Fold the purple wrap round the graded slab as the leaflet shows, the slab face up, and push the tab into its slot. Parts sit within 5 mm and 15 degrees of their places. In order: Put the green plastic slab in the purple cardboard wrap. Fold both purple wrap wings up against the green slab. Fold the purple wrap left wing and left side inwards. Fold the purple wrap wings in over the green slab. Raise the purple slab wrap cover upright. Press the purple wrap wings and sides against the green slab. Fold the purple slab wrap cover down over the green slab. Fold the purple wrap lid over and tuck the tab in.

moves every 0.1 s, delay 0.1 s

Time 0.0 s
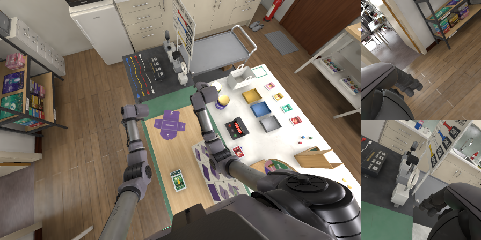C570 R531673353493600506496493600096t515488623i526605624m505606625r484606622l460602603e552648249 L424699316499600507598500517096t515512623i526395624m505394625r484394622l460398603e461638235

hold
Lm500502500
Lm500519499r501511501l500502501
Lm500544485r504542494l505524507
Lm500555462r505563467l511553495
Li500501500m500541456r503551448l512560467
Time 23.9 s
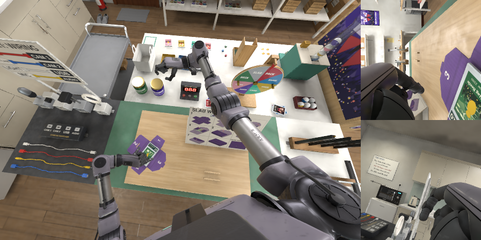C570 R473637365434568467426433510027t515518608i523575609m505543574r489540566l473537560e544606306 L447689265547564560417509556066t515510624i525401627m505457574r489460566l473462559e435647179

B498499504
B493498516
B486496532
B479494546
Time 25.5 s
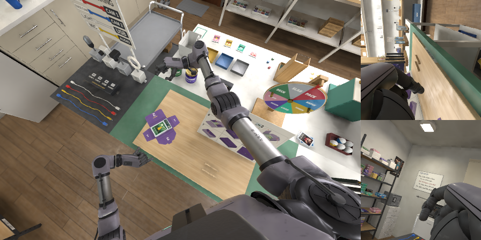C571 R473638363434568468426433511027t515518608i523575609m505543574r489540566l473537560e543607303 L446689264548564560418509556066t515510624i525401627m505457574r489460566l473462559e433648177

hold
hold
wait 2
Lt500501500i501495499
Lt500502499i501494498
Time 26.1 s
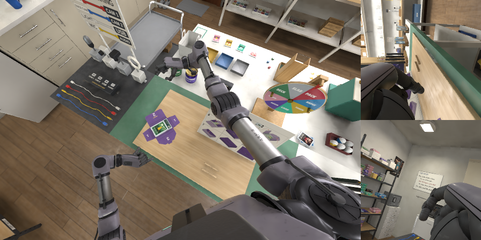C571 R473638363434568468426433511027t515518608i523575609m505543574r489540566l473537560e543607303 L446689263548564560418509556066t515510624i525401626m505457574r489460566l473462559e433648177

hold
Lt500502499
hold
hold
hold
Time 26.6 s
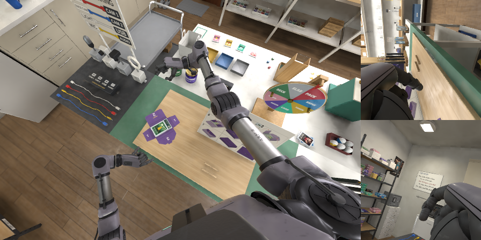C571 R473638363434568468426433511027t515518608i523575609m505543574r489540566l473537560e543607303 L446689263548564560418509556071t515512623i526395625m505457574r489460566l473462559e433648177

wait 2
R502503494503497497500 L500494503495494500500t500493502i500505501
R505506488507494493500 L500489507490489500500t500489502i499509501
R506514483508493492500 L499491510488487500500t500487501i499511501
R507521481507492492500 L499496513488487500500t500488498i499510500
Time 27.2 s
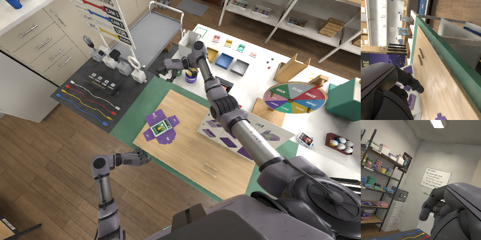C571 R474640360440574469422438502027t515518608i523575609m505543574r489540566l473537560e543611301 L445687265542570558412513546059t515504625i525403626m505457574r489460566l473462559e433648176

R508526480507492492500 L499499515488487500500t500489492i499510495
R508528480507493493500 L499501516488487500500t500490488i499510490
R509531479507494493500 L498503516488487500500t500490486i499510486
R508531480507494493500 L498505517489487500500t500496494i500509489
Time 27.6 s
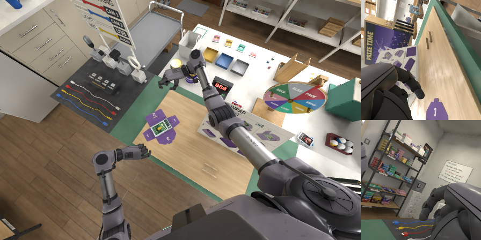C571 R478652351453583472416448487027t515518608i523575609m505543574r489540566l473537560e543619295 L444687272531580551405520525037t516489615i524417618m505457574r489460566l473462559e436649181

R508531480506493493500 L498506517489487500500t500496496i500504494
R508531481506494494500 L498506517488487500500t500498499i500501500
R508532481506494494500 L498507517488487500500t500490496i499507497m500500498r500500498l500500499
R507532481506494494500 L498508517489487501500t500499499i500501499m500500501r500500501l500500501
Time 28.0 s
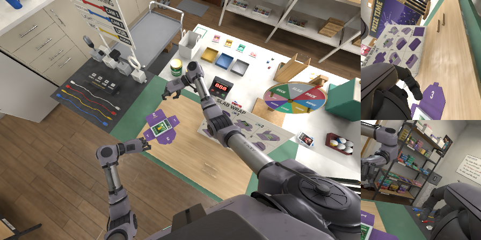C571 R483667342464590477413458475027t515518608i523575609m505543574r489540566l473537560e543627287 L443690279522588541403523502029t516484609i524423611m505457574r489460566l473462559e441651189

R507532481506494494500 L498508518488487501500m500500501r500500501
R508532481506494493500 L498509517488487500500m500500501r500500501l500500501
R507533481506494493500 L498510517488487500500
R506533482506494494500 L497511516488487501500
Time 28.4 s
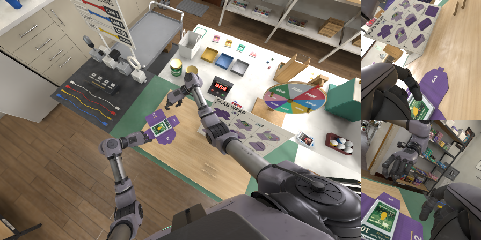C571 R486681334474595482412469463027t515518608i523575609m505543574r489540566l473537560e541633280 L442694286515595528405521478027t516483608i524425609m505457575r489460566l473462560e446651198

R507533483507494494500 L498511516489487501500
R507532484507494493500 L498511515489488501500
R506533484507494492500 L498513512488487500500
R504530487507494493500 L498513510489488500500
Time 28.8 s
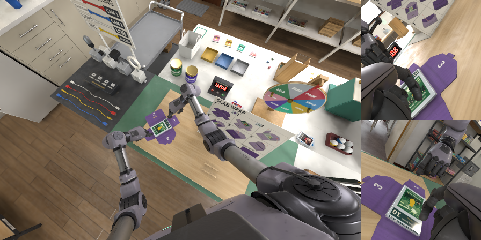C571 R490696327485598490414482453027t515518608i523575609m505543574r489540566l473537560e539637273 L441700292510599512411515457027t516483609i524424609m505456574r489460566l473462560e449650207

R502518492504496495500 L500508505494492501500
hold
L500500500
hold
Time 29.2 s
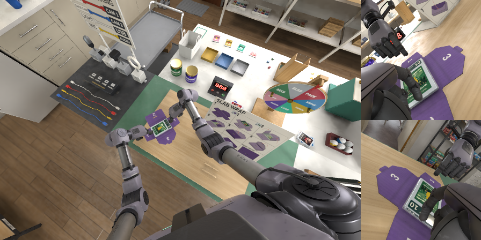C571 R490702324491599494415490448027t515518608i523575609m505543574r489540566l473537560e536638269 L441702294509599505415510448027t516483609i524424609m505456574r489460566l473462560e451649211

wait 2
Li499508503
Li499510500
Li499514494
Li499513493
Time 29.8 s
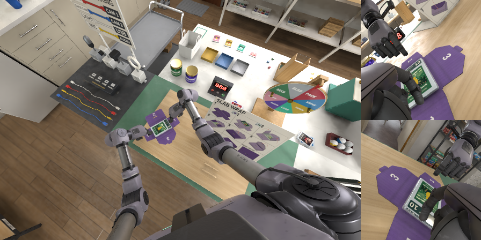C571 R490702324491599494415490448027t515518608i523575609m505543574r489540566l473537560e536638269 L441702294509599506415510448024t516483609i523433610m505456574r489460566l473462560e451649211

Li499512493
Li499511492
Li499511491
Li499510490
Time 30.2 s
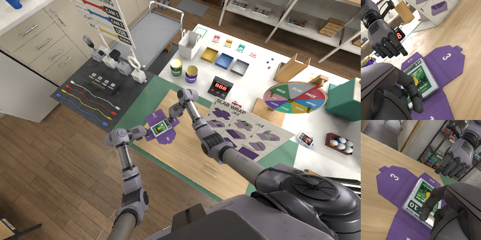C571 R490702324491599494415490448027t515518608i523575609m505543574r489540566l473537560e536638269 L441702294509599506415510448016t516483609i522448600m505456574r489460566l473462560e451649211

Li500508490
Li500507490
Li500506489
Li500505489
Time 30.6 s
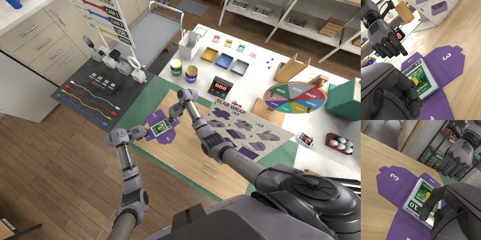C571 R490702324491599494415490448027t515518608i523575609m505543574r489540566l473537560e536638269 L441702294509599506415510448010t516483609i521459587m505456574r489460566l473462560e451649211

Ri499492503 Li500504489
Li500503490
Ri499486494 Li500501492
Ri499486493 Li500499494
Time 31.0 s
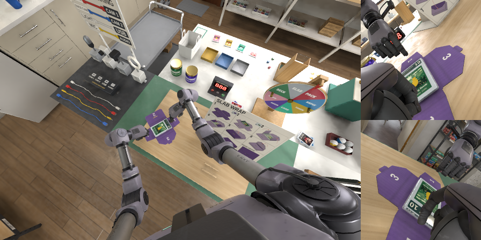C571 R490702324491599494415490448023t515518608i523568612m505543574r489540566l473537560e536638269 L441702294509599506415510448008t516483609i521464573m505456574r489460566l473462560e451649211

Ri499487492 Li500498496
Ri499489491 Li500497496
Ri499489491 Li500497497
Ri499490490 Li500497497
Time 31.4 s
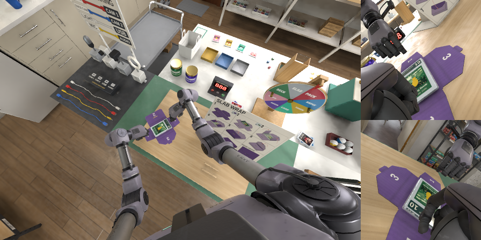C571 R490702324491599494415490448015t515518608i522551600m505543574r489540566l473537560e536638269 L441702294509599506415510448009t516483609i521461567m505456574r489460566l473462560e451649211

Ri499491490 Li500497498
Ri500492489 Li500498498
Ri500493489
Ri500495489
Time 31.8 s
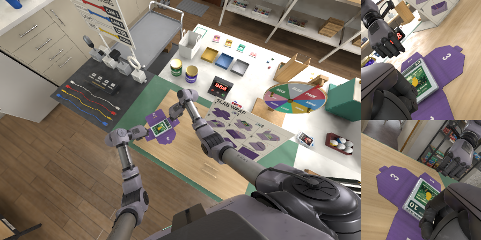C571 R490702324491599494415490448009t515518608i521540587m505543574r489540566l473537560e536638269 L441702294509599506415510448011t516483609i522458564m505456574r489460566l473462560e451649211

Ri500496489
R500502500i500498490 L500501500
R499509500501500499500i500500492 L501509502499500501500
R498516500502500497500i500502494 L501516503498500503500
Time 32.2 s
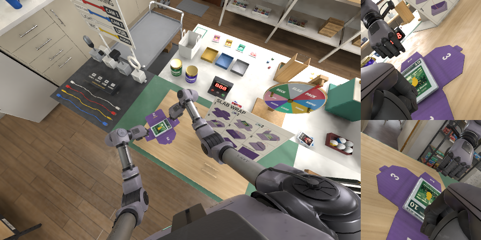C571 R490703324491599494415490448007t515518608i521535573m505543574r489540566l473537560e536638269 L440703294508599506415510448011t516483609i522458563m505456574r489460566l473462560e451649211

R498514500i500503496 L501514502
R499508500i500503496 L500508501
R500506500i500503496 L500506500
R500506500i500503496 L500506500
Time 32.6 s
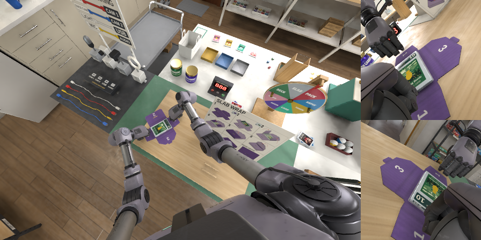C571 R490708324494600496415493448009t515518608i521539567m505543574r489540566l473537560e535637270 L441708295506600504415507448011t516483609i522458563m505456574r489460566l473462560e452649213

Ri500503497
Ri500502499
hold
hold
R496502497 L504501502
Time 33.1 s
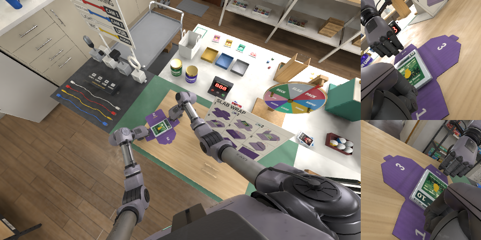C571 R490709325494600496415493448010t516518608i522542564m505543574r489540566l473537560e535637271 L441709295506600504415507448011t516483608i522458563m505456574r489460566l473462560e452649213

R492502495 L508501504
R491502493 L509501504
R493502493 L507501503
R495502494
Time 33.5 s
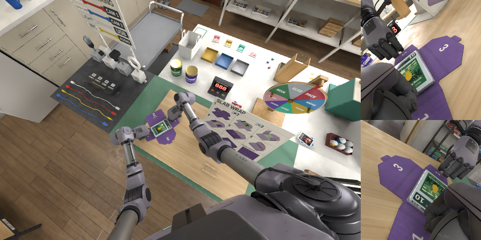C571 R488709324495600497415494448012t516516608i522542564m505543574r489540566l473537560e533637270 L443709296505600504415506448013t516485609i522458563m505456574r489460566l473462560e454649214

R496502495 L505501501
R496501495 L504500501
R497499495499500502500 L504498500501500498500
R497497496498500504500 L503496500502500496500
R497494497496499505500 L503493500503501494500
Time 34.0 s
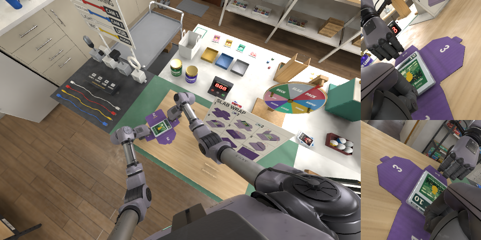C571 R488709324494600497415493448014t516514610i522542564m505543574r489540566l473537560e534637269 L443709296506600504415507448014t516486610i522458563m505456574r489460566l473462560e454649214

R497491498495499507500 L503491502504501493500
R496489498495500508500 L503489503505500492500
R495488496494500509500 L505488502506500491500
R494488496494500510500 L506488503506500490500
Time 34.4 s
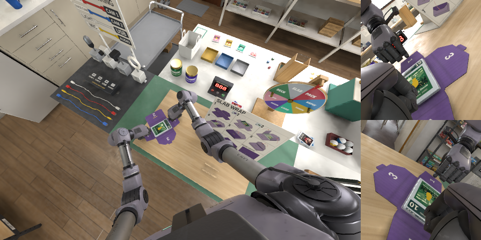C571 R487705323485599491416483449014t516514610i522542564m505543574r489540566l473537560e536637271 L443705296515599509416517449014t516487610i522458563m505456574r489460566l473462560e450649212

R493488495493500511500 L507488504506500489500
R492490494493500511500 L509489504506500488500
R491492493493499510500 L510491505506500489500
R491494493494499509500 L509494504505500491500
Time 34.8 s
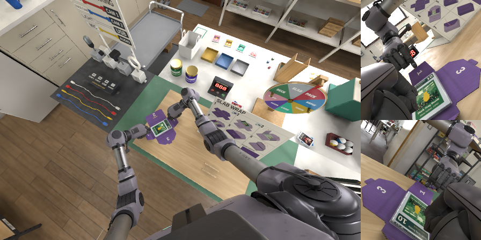C571 R485699322472594483419467451011t516516608i522542564m505543574r489540566l473537560e540637273 L445699298528594517420533451012t516484608i522458563m505457574r489460566l473462560e446649209

R494497494496500506500 L506498502503500494500
Lt499500501
L502501500501500499500
hold
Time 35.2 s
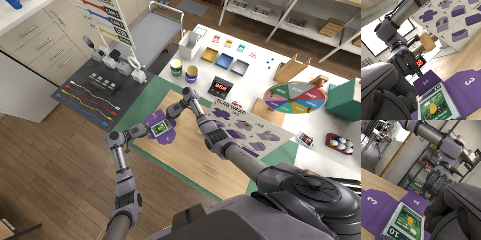C571 R483697320464591478423458452009t516518607i522542564m505543574r489540566l473537560e540637274 L448697299536591521423542452010t516482607i522458563m505457574r489460566l473462560e445649209

hold
hold
R501502499 L500502499
R507503503500500499500 L494503495500500500500
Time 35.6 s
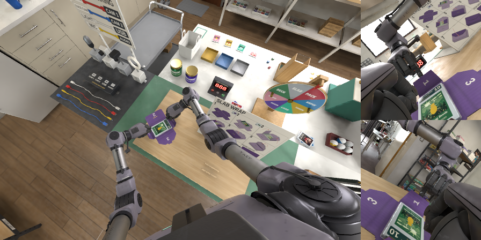C571 R483697320464591478423458452009t516519607i522542564m505543574r489540566l473537560e540637274 L448697299536591522423542452010t516482607i522458563m505457574r489460566l473462560e445649208

R513504506 L488504491499500501500
R513510507501500499500 L487509491499500502500
R511515507502500498500 L489515493499500502500
R506518504 L494518497499500502500
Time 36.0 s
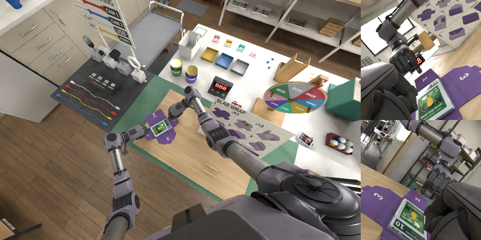C571 R487699323466591479422460452010t515518608i522542564m505543574r489540566l473537560e542636277 L444699296534592521422540452010t515483608i522458563m505457574r489460566l473462560e442649207

R500516500501500498500 L500517501
R493510496500500499500 L507510505
R488503494500500501500 L511503507500500499500
R488501493499500502500 L512500507501500498500
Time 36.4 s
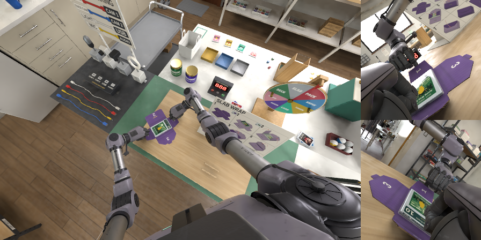C571 R487706323467592480421462452010t515518608i522542564m505543574r489540566l473537560e540632280 L443705296533592520421538452011t515483608i522458563m505457574r489460566l473462560e442649209

R489499492499500502500 L511499507
R490498493 L510498506501500499500
R492498494 L508497504
R493494497499500501500 L506494504
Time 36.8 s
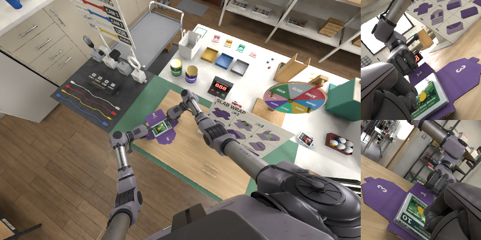C571 R482705320465591479422459452010t515518608i522542564m505543574r489540566l473537560e538633278 L448705299535591521422541452011t515483608i522458563m505457574r489460566l473462560e445649211

R494492497499500502500 L506492504501500499500
R494490496499500502500 L507491504501500498500
R493491494498500502500 L508491503501500497500
R491492495499500502500 L508492505
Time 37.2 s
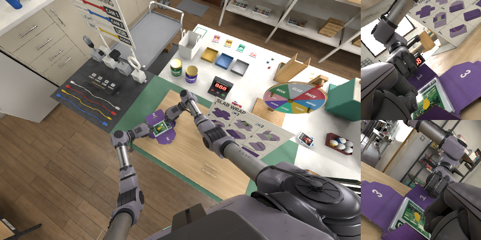C571 R480702318464590478423457453011t515517608i522542564m505543574r489540566l473537560e538635275 L451702301536591522423542453011t515483609i522458563m505457574r489460566l473462560e447649211

R490494494499500502500 L509493507501500498500
R489496493 L511495507
R489498493 L511498507
R490500494 L510500507
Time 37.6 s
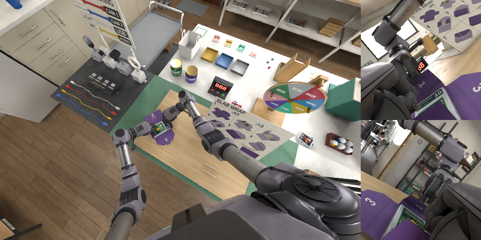C571 R475699315461589476424455453011t516517609i522542564m505543574r489540566l473537560e536637272 L455699303539589523424545453011t515483609i522458563m505456574r489460566l473462560e449649213

R490502494 L509502506
R491505494501500498500 L509506505500500502500
R494508496502500497500 L507508504499500503500
R496507497 L504507502
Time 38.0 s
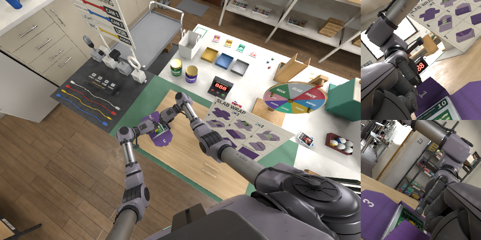C571 R471700313462590477424456453011t516517608i522542564m505543574r489540566l473537560e534637270 L460700306538590523424544453011t515483608i522458563m505456574r489460566l473462560e453648215

R497504498500500500500 L502504501
R497500497496500505500 L502499501503500495500
R497497497494500510500 L503496502506500490500
R497497498496500508500 L503497502505500492500
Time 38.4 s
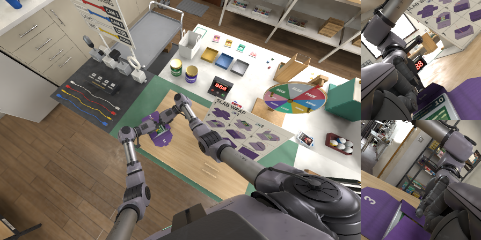C571 R470701312461589476424454454010t515517608i522542564m505542573r489540566l473537560e533636272 L461701307539589524424546453010t515483608i522458563m505458573r489460566l473462560e452648216

R498499499 L501498500
R502497501500499499500 L497497498500500501500
R507495504501500498500 L493495495498501502500
R511493507502500497500 L489493492498501503500
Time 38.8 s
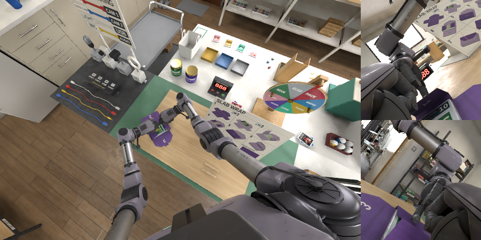C571 R470700312455585472427447456010t515517608i522542564m505543574r489540566l473537560e534635274 L461700307545585528428553456010t515483608i522458563m505457574r489460566l473462560e450648215

R515492509502500496500 L486491491498500503500
R518491511502500496500 L482491489497500504500
R519489512502500497500 L481490489497500504500
R516479511502500497500 L484480490498500503500
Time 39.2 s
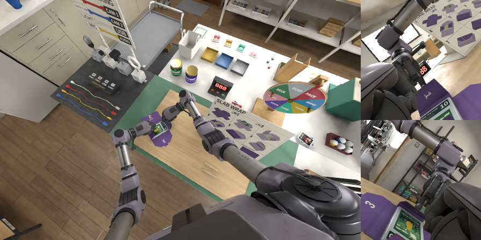C571 R476697316459588475425452454010t515518608i522542564m505543574r489540566l473537560e538637272 L454696303541588525425547454010t515483608i522458563m505457574r489460566l473462560e448649211

R511471507502500498500 L489471493499500502500
R506479503 L494479496
L498493499
hold
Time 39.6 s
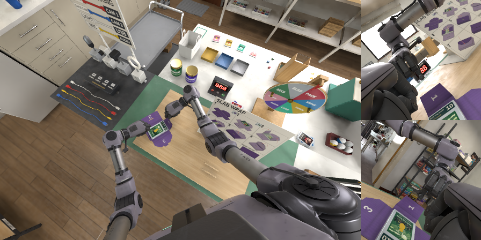C571 R482687319462590478423456453010t515518608i522542564m505543574r489540566l473537560e542639270 L449687300537590523423544453010t515483608i522458563m505457574r489460566l473462560e445650207

hold
hold
hold
R496510498500499499500 L514504488498499502500
R491521495501498498500 L527509476497499505500
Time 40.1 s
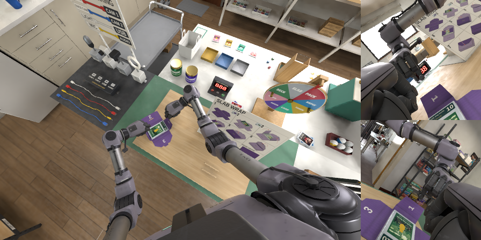C571 R482687319462590478423456453010t515518608i522542564m505543574r489540566l473537560e542639270 L449687300537590523423544453010t515483608i522458563m505457574r489460566l473462560e445649207

R490525492 L535520472496499506500
R490522493 L534528476496499506500
R490520495 L527532484497500505500
R490519495 L518532491498500504500
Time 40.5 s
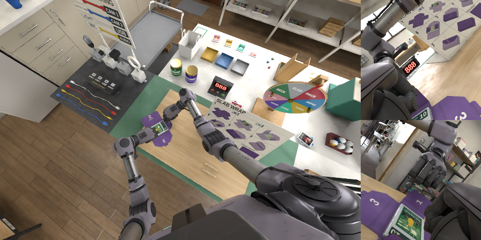C571 R478697317464590477424457451010t515518608i522542564m505543574r489540566l473537560e537637272 L462695289530594519421535450010t515483608i522458563m505457574r489460566l473462560e462652199

R490514495 L510527495498500503500
R493507496 L505519499
R495502497 L501510501
R496499498
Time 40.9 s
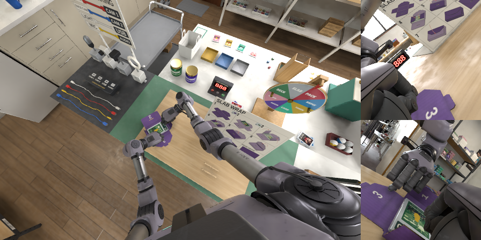C571 R474703315464591477424458451010t515518608i522542564m505543574r489540566l473537560e534635274 L467707286526595516420531449010t515483608i522458563m505457574r489460566l473462560e468651198

R496495497499500501500
R494492495
R491492494499500502500
R489493493499500502500
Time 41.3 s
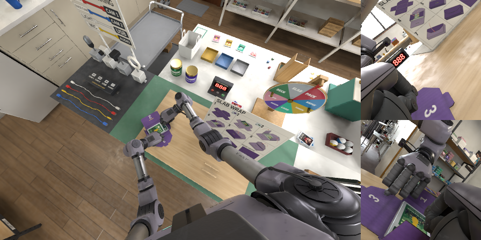C571 R472701313463590477424457452011t515517608i522542564m505543574r489540566l473537560e534636272 L467707286525595516419530449010t516482608i522458563m505457574r489460566l473462560e468651199

R490495494499500501500
R489498493
R490501493
R490502493
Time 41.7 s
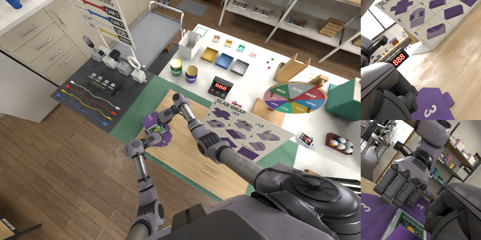C571 R467699310462589476425455452011t515517608i522542564m505543574r489540566l473537560e531636269 L467707286525595516419530449010t516482608i522458563m505457574r489460566l473462560e468651199

R492505495501500498500
R493508496502500497500
R496507497
R499504499500500500500
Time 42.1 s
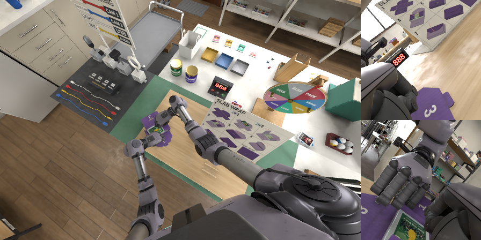C571 R463701308464590477424457452011t515517608i522542564m505543574r489540566l473537560e528636268 L467707286525595516419530449010t516482608i522458563m505457574r489460566l473462560e468651199

R499500499497500505500
R499496499494500510500
R500496500495500508500
hold
